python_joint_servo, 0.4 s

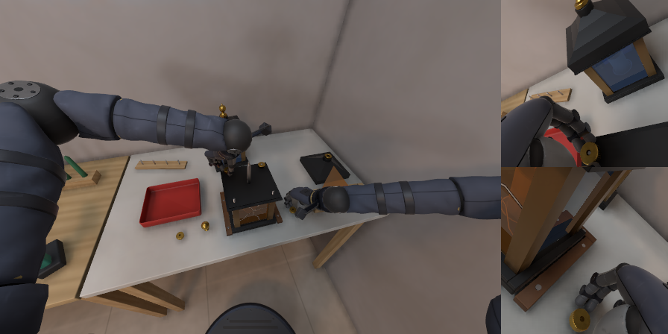R joints 90 53 -124 118 32 -37 72, 479 -164 15, 0 4 -100, 89 45 1, 34, tips 15 23 124, 24 71 125, 7 72 125, -10 40 66, -21 39 59. L joints 107 21 -109 107 70 -91 121, 530 80 182, 0 -1 -100, -82 -58 1, 18, tips 15 -29 124, 23 -63 126, 6 -62 124, -10 -43 56, -22 -42 51. Torso joints 696. Base. Head 0 45. Camera 131 1 590, 71 0 -70, 0 -100 0
right.servo_j([1.573, 0.917, -2.161, 2.059, 0.553, -0.653, 1.253])
right.gripper.move(0.034)
right.move_thumb(0.015, 0.023, 0.124)
right.move_index(0.024, 0.071, 0.125)
right.move_middle(0.007, 0.072, 0.125)
right.move_ring(-0.010, 0.040, 0.066)
right.move_little(-0.021, 0.039, 0.059)
left.servo_j([1.870, 0.363, -1.908, 1.860, 1.219, -1.590, 2.112])
left.gripper.move(0.018)
left.move_thumb(0.015, -0.029, 0.124)
left.move_index(0.023, -0.063, 0.126)
left.move_middle(0.006, -0.062, 0.124)
left.move_ring(-0.010, -0.043, 0.056)
left.move_little(-0.022, -0.042, 0.051)
torso.move(0.696)
base.move(0.000, 0.000, 0.000)
head.move(0.001, 0.782)

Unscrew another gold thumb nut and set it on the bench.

right.servo_j([1.574, 0.916, -2.162, 2.057, 0.557, -0.651, 1.251])
right.move_thumb(0.016, 0.023, 0.124)
left.servo_j([1.857, 0.131, -1.957, 1.464, 1.632, -1.858, 2.696])
left.gripper.move(0.004)
left.move_thumb(0.019, -0.041, 0.121)
left.move_index(0.023, -0.055, 0.123)
left.move_middle(0.006, -0.059, 0.123)
left.move_ring(-0.010, -0.043, 0.055)
head.move(0.002, 0.783)
